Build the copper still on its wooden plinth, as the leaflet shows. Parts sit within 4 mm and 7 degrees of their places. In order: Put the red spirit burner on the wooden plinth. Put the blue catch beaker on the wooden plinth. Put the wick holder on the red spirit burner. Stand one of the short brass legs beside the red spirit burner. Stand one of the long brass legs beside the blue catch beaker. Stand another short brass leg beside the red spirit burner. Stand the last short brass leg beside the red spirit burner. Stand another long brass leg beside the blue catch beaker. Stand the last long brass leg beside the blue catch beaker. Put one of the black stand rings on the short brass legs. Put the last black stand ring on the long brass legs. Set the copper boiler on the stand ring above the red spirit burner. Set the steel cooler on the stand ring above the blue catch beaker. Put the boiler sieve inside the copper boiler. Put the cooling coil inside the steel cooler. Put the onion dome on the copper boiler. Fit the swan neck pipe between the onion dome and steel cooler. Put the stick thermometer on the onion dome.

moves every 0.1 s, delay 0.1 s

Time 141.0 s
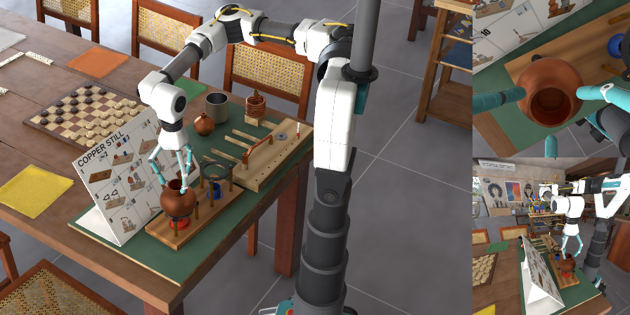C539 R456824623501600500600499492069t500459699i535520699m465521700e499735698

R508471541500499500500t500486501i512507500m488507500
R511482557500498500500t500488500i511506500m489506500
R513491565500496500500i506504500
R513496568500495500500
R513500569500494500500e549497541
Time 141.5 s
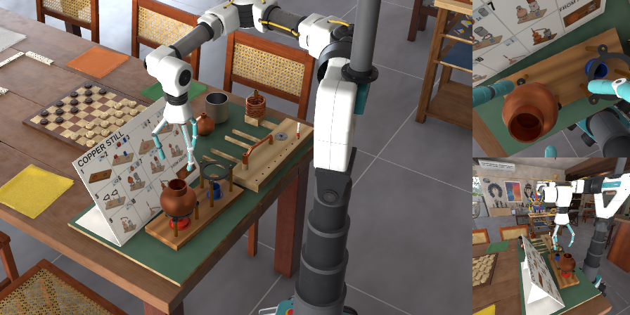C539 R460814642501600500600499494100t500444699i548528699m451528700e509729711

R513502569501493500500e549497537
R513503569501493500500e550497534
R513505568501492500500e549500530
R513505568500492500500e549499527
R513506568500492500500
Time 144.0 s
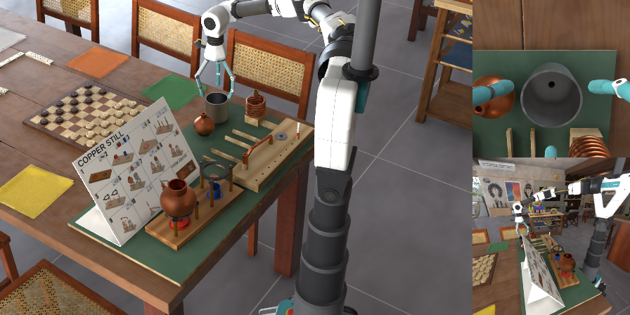C539 R483842772501600499590500543100t500444699i548528699m451528700e559737736

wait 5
R500498498
hold
hold
R501503498
R501509497
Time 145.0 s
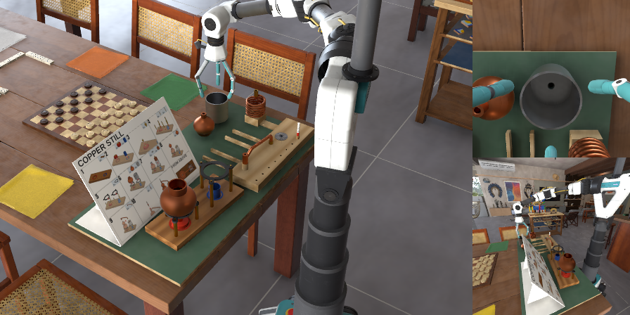C539 R483842772500600500590500543100t500444699i548528699m451528700e560737736

R501519497
R501525497
R501525498
R501520499t500503500i498498500m502499500
R501512498t500505500i496497500m504498500
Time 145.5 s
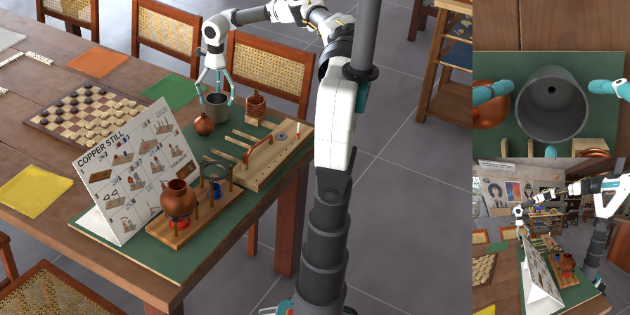C539 R483851772500600499590500543100t500444699i548528699m451528700e557741735

R501506498t500505500i496497500m504498500
Rt500505500i495498500m504498500
Rt500505500i495498500m504498500
Rt500505500i496498500m504498500
Rt500505500i496497500m504498500
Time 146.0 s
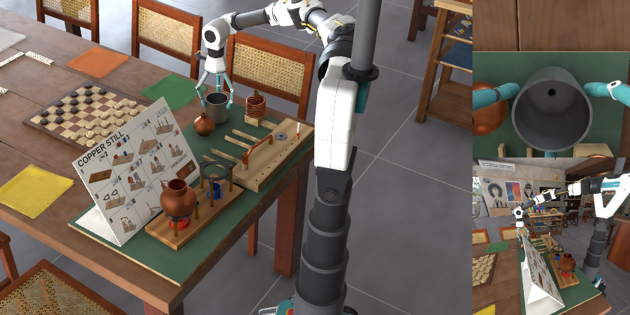C539 R483854772500600500590500543085t500452699i542525699m457525700e556743734

Rt500501500i501500500m504498500
Rt500504500i495497500m505497500
R501494499t500509499i487493499m512493499
R501486499t500515498i480489497m518490497e499494501
R501472498m518490497
R501454496i481489497
R501442488m518489497
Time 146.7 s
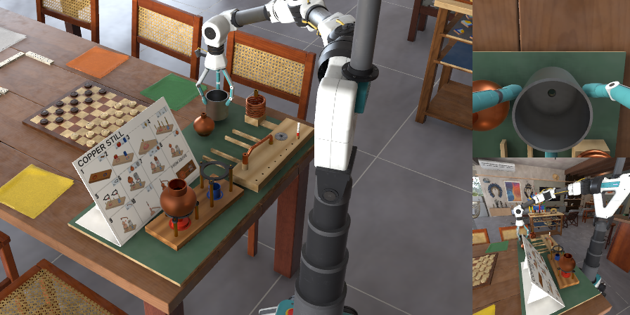C539 R483849772500600500590500543080t500455699i541524700m459524700e557741735

R501438477
R501443463
R501450451
R501457443
R501463438
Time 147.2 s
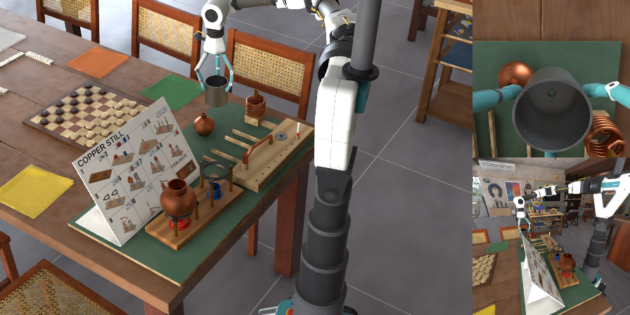C539 R483827760499600500590500543080t500455699i541524700m459523700e566731738

R501468435
R501472434
R502475432e500491501
R502477432e496494499
R502480431m519490497e493493500
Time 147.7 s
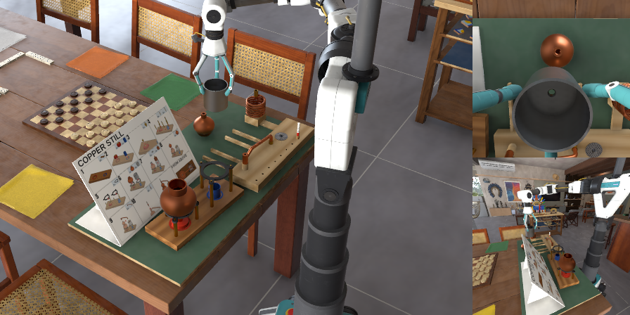C539 R483815733500600500590500543080t500455699i541524700m459523700e571727738

R501482430
R501484430
R501485429
R501487430
R501489429
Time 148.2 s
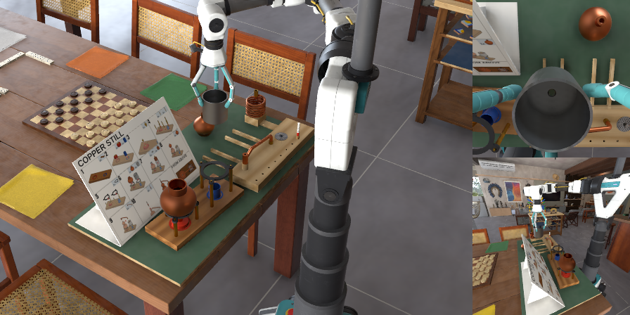C539 R483809705500600500590500543080t500455699i541524700m459524700e566725738

R501492429
R502495429e464499492
R502498429e460500489
R502503429e457500487
R501511433e455504484
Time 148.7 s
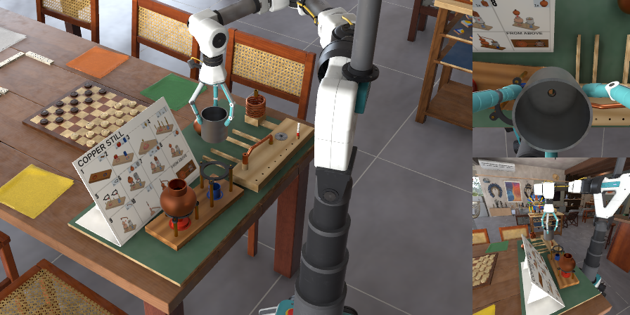C539 R483807676500600500590500543080t500455699i541524700m459524700e550724735

R501523440
R502529454
R502528471
R502521485
R502512494
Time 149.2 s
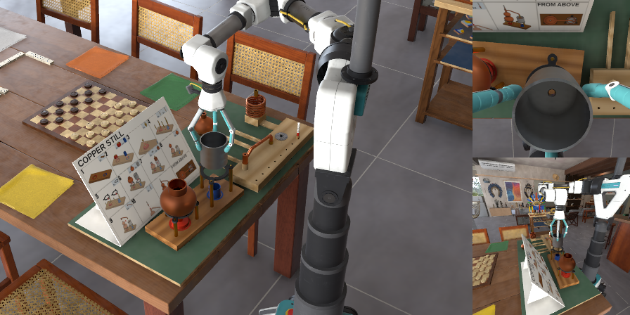C539 R483816657500600500590500543080t500455699i541524700m459524700e533728728

hold
hold
hold
hold
R500502498
R499506498
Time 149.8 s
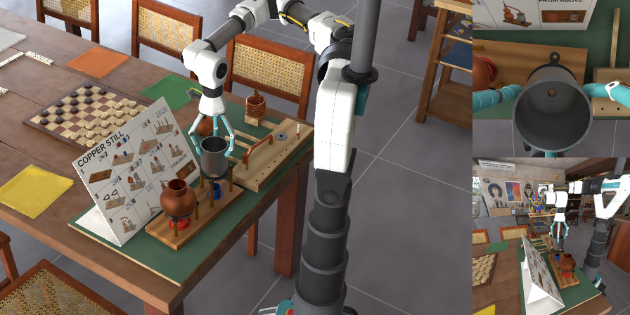C539 R483819656500600500590500543080t500455699i541524700m459524700e532730727

R499508498
R500507498
R501507499
R501506499
R501504499
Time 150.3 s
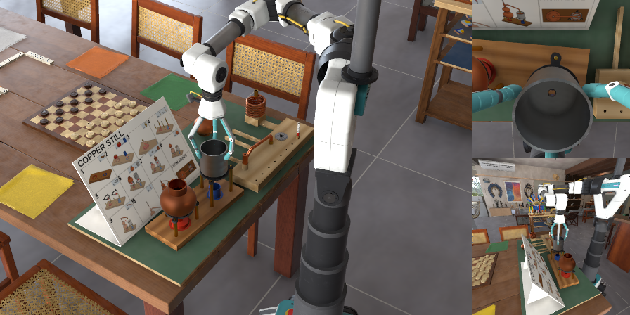C539 R482823656500600499590500543080t500455699i541524700m459524700e531731727

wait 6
R501499499
hold
R501499499501500499500
Rm519491497
hold
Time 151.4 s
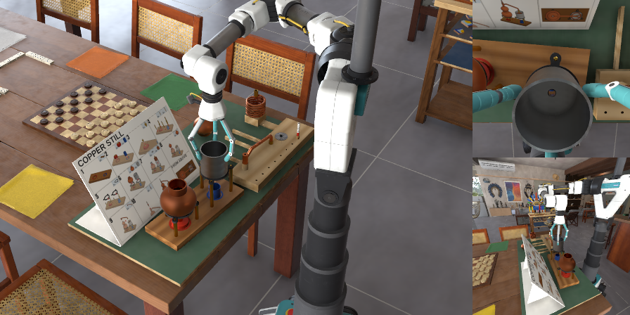C539 R483824656500600500590500543080t500455699i541524700m459524700e531732727

R501499499500500500500
Rt500509499i485492498m514493498
Rt500503500i495497500m505497500
Rt500499500i501500500m499500500
Rt500499500i501501500m499501500
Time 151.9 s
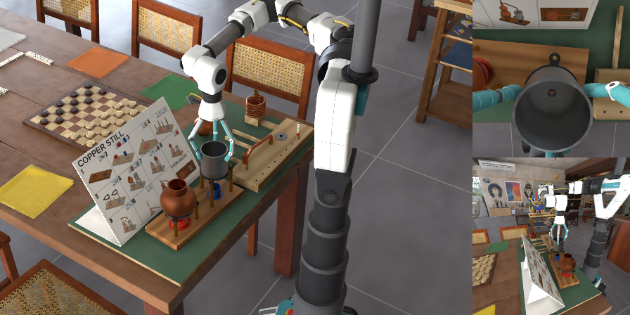C539 R483824656501600500590499543083t500454699i542524700m458525700e531732727

Rt500498500i501501500m498501500
Rt500498500i502501500m498501500
Rt500494500i504502500m496502500
Rt500492500i505503500m495503500
Rm496502500
Ri502501500
R500498498
R500491498
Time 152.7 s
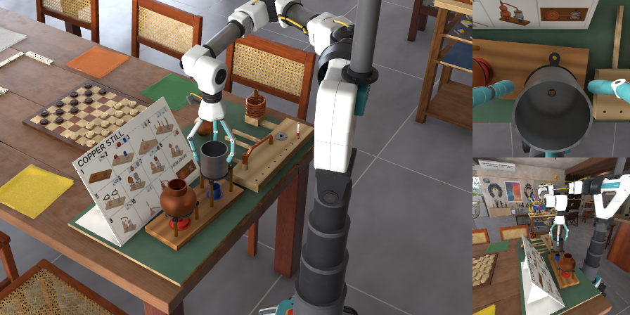C539 R483824656501600500590499543098t500445699i548528700m452528700e531732727

R501481499
R502467501
R506459506t500503501i498499500m502499500
R517462520t500509501i493496500m507496500
R529474535t500512500i490494500m510494500
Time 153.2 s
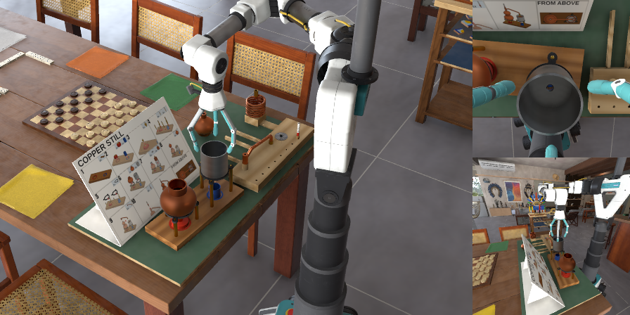C539 R483814657500600500590500543096t500447700i547527700m453527700e533729728

R539488548t500512500i490494500m510494500e571493527
R544499554t500512500i490494500m510494500e582498525
R546506556t500512500i489494500m511494500e585500519
R545511555t500513500i489494500m511494500
R545515555t500513500i489493500m511493500
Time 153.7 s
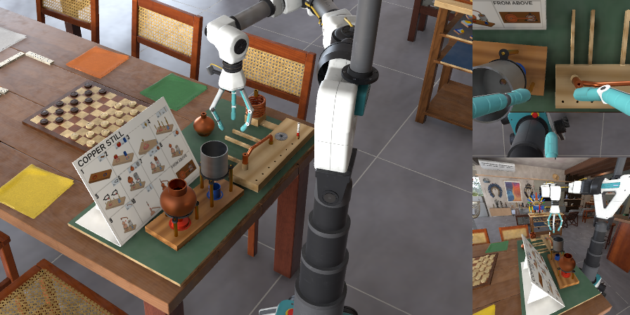C539 R499811678500600500590500543056t500467700i530518700m470518700e559726737

R544518554t500511500i489493500m511493500
R544520554i495497500m505497500
R543522553i495497500m505497500
R543525553t500505498i494497498m506496498
R542528552t500501500i498499500m502499500
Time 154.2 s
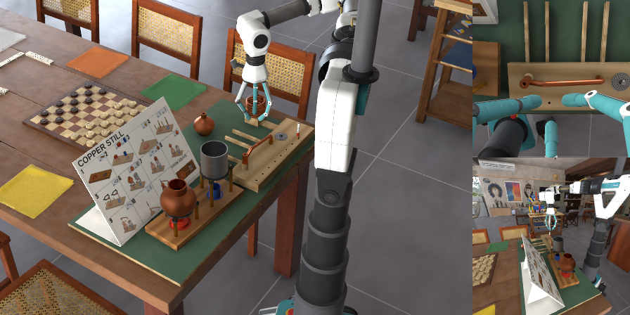C539 R517819700500600499590500543027t500481700i518510700m482510700e593728737

R541531551
R539535550e547498483
R538540547e536498485
R535545544e526500489
R530550537
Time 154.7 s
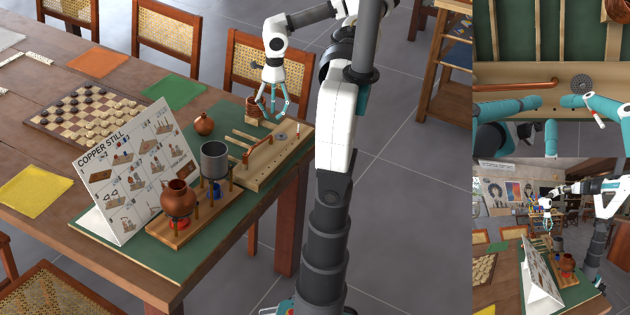C539 R534834721501600499590500543025t500481700i516509700m484510700e614727731

R524553530
R517547519
R510536510
R504521503
R501509500
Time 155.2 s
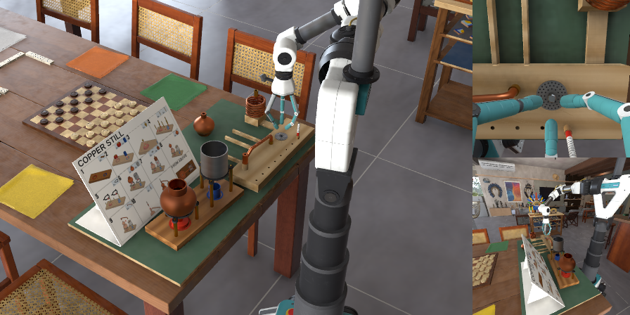C539 R542852731501600500590499543025t500481700i516510700m484510700e614727731

hold
hold
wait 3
R499498498
hold
hold
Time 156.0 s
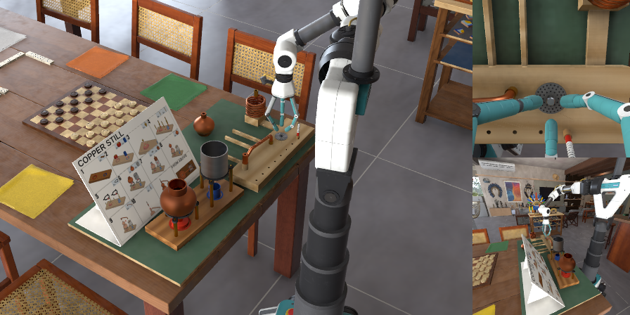C539 R542854732501600500590499543025t500481700i516510700m484510700e613728731

hold
R500506498
R501512498500500501500
R501518498
R501518499t500504500i497498500m503498500
R501514499t500506500i495497500m505497500
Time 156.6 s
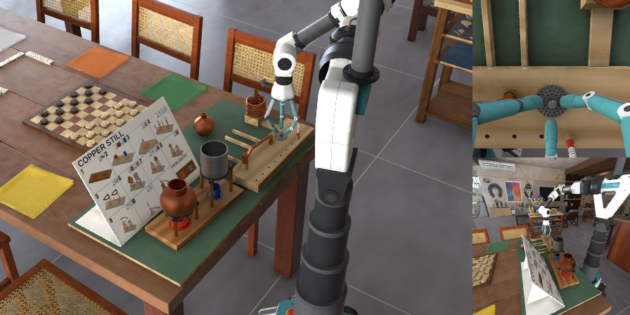C539 R542858732500600500590500543025t500481700i516510700m484510700e610728732

Rt500506500i495497500m505497500
Rt500506500i495497500m505497500
Rt500506500i495497500m505497500
Rt500506500i495497500m505497500
Rt500503498i496497498m504497498
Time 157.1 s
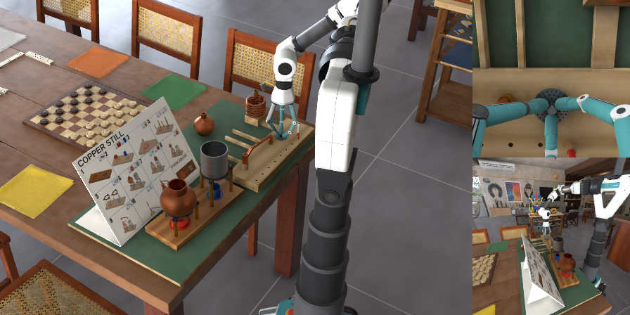C539 R542861732500600500590500543010t500490700i510506700m490506700e608729733

Rt500507496i490494495m510494495
hold
hold
R501499498t500507498
hold
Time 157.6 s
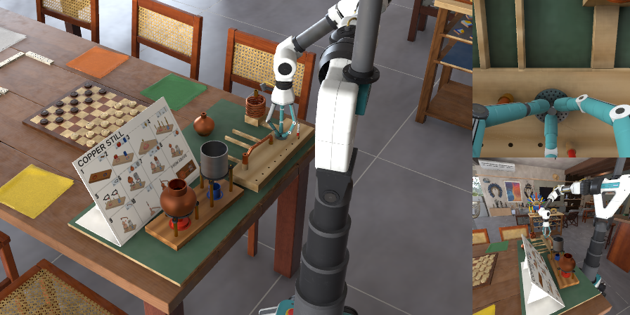C539 R542862732500600500590500543008t500491699i509505700m491505700e608729733

hold
R501491499
R501481498
R499463497
R497449494e529494488
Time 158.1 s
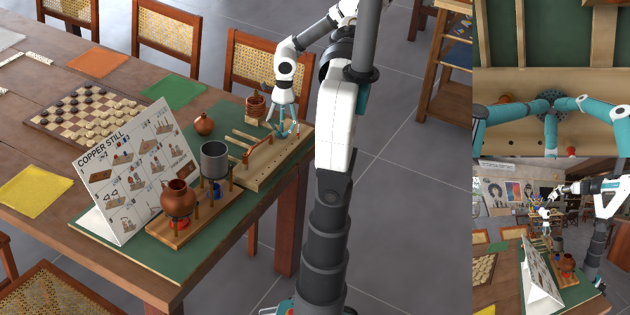C539 R542860732500600500590500543008t500491699i509505700m491505700e609728733

R491439487e527496489
R485437479e519499492
R478442469
R472448462
R467456456
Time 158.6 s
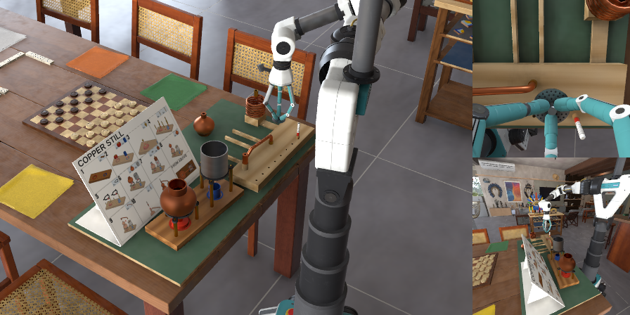C539 R537837726499600500590501543008t500491699i509505700m491505700e618727729

R464462452
R462468449
R461472447
R460475446
R459478445
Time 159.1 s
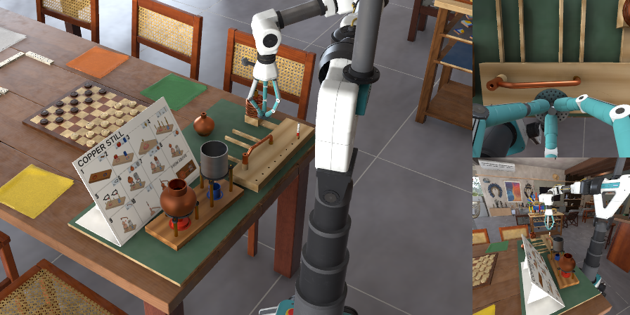C539 R523822707500600500590500543008t500491699i509505700m491505700e604727734

R458480444e431499510
R459482444e429498505
R459484444e425494500
R459486443i490496496m510495496e425495495
R458487444
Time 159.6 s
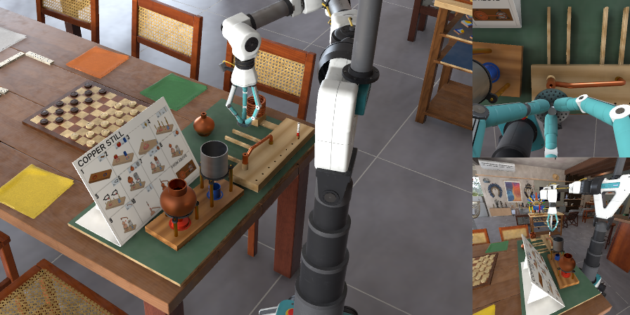C539 R505814685500600500590500543008t500491699i509505700m491505700e574727738

R458488443
R458490443
R458492443
R458494443
R458495442e435498465
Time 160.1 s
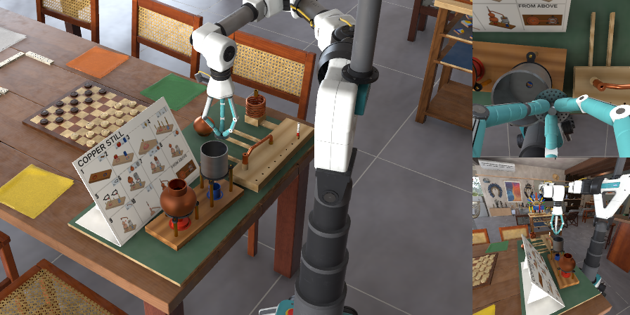C539 R487810663500600500590500543008t500491699i509506699m491505700e540726731

R458497442
R458499442
R458503443
R459509444
R462518448
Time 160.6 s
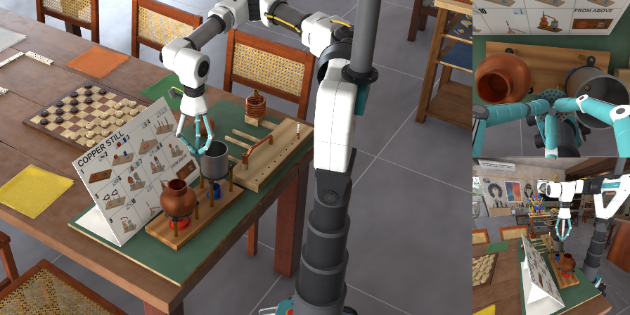C539 R469809640501600500590499543008t500491699i509506699m491505700e513726714

R468527455
R478529468
R488527482
R496517492
hold
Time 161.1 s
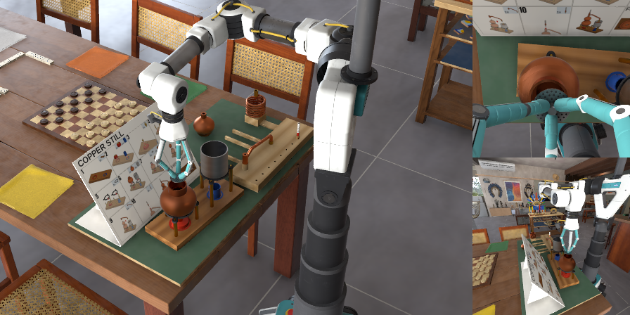C539 R457818624501600500590499543008t500491699i509506699m491505700e499733699

hold
hold
hold
R500503499
R500507499501500500500
R500511499
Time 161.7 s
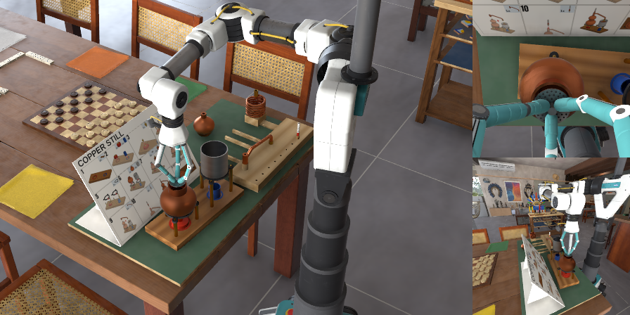C539 R456822623500600500590500543008t500491699i509506699m491505700e499734699

R500512498t500505498i490495496
R501513498
R501512498
R501508499
hold
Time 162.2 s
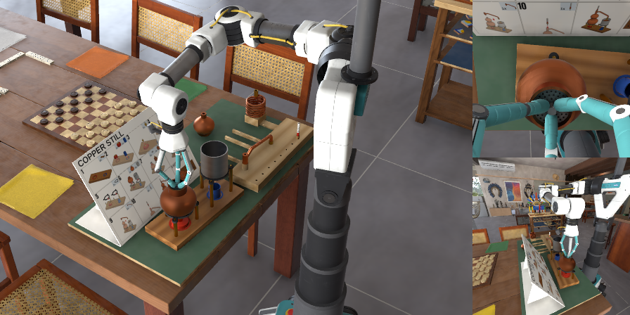C539 R456827623500600501590500543008t500491699i509505699m491505700e499737698

hold
hold
Rt500504499i492496497m508497497
Rt500501500i497499499m503499499
Rt500499500i501500500m499500500
Rt500499500i501501500m499501500
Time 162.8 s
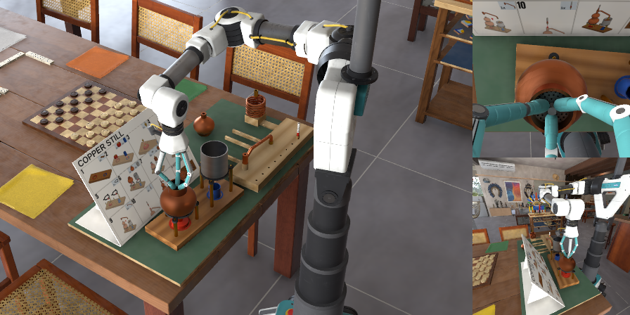C539 R456828623500600501590500543008t500491699i509505699m491506700e499737697

Rt500498500i501501500m498501500
Ri501501500
hold
hold
R501492499
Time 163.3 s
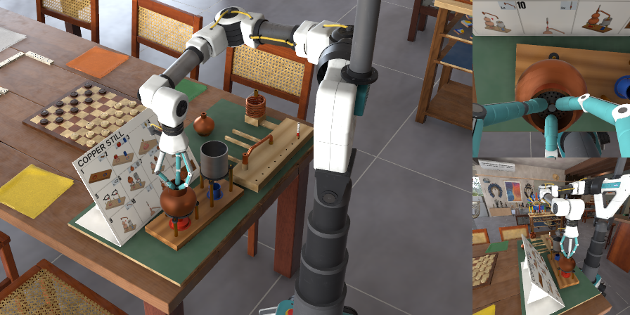C539 R456828623500600501590500543013t500488699i511507700m489507700e499737697

R501482501t500498500i502501500m498501500
R505469510t500492500i507504500m493504500e508482514
R511461523t500492500e516476524
R519464540t500494500
R524471552
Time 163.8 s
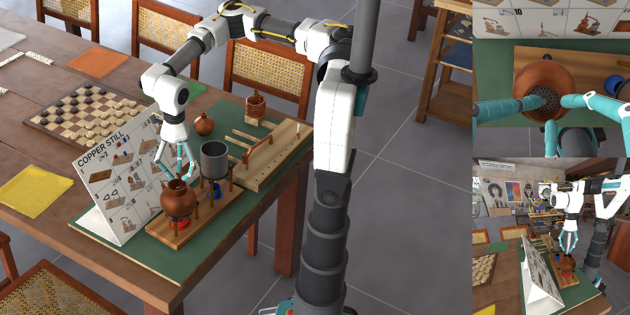C539 R458819627500600501590500543028t500480699i517510700m482510700e501732701

R527481560
R529487562
R529492563
R529494563
R529497563e561495537
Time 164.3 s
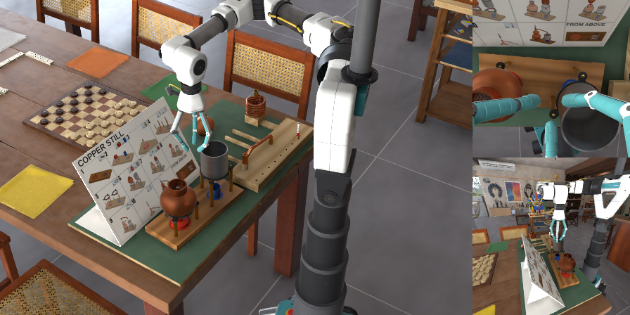C539 R469812652499600500590500543030t500479699i518511700m481511700e520727720

R529498563
R529500563
R528501563
R529502564
R529502563
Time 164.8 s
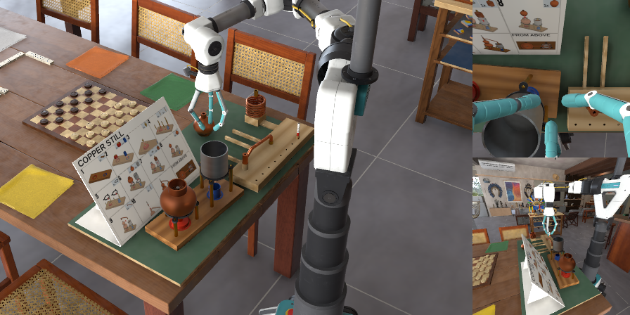C539 R480812679500600500590500543030t500479699i518511700m481511700e546726733

R529502563
R529503563
R528504564
R528505564500501500500
R528505564
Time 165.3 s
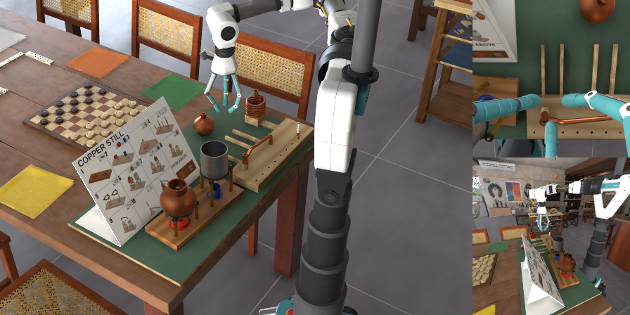C539 R491814703500600500590500543030t500479699i518511700m481511700e571727738

R529506563
R529507563
R529507563
R529508563
R528510563
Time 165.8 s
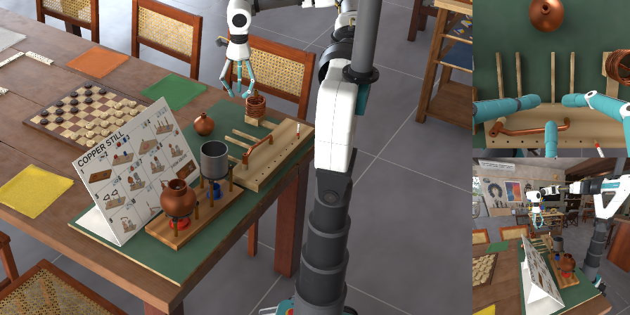C539 R504817733500600500590500543030t500479699i518511700m481511700e590728737

R528511563
R528513562
R527516560
R526519555
R520520542
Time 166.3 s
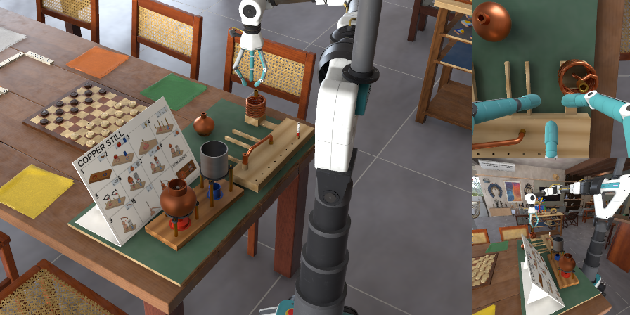C539 R516823759500600499590500543030t500479699i518511700m481511700e599727736

R514518527
R506512513
hold
hold
hold
